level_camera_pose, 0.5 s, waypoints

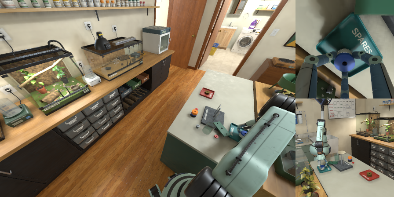R 726 702 351, 0 100 -1, 31 1 95, 44, tips 0 -31 146, 25 15 146, -26 15 146. Base. Camera 739, 0 69 72, 100 0 0
R681675338500600499531501595044t500500500i500500500m500500500 B500500500

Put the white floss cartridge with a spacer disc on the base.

R678657341500600499545501589029t500510497i488493495m512493495
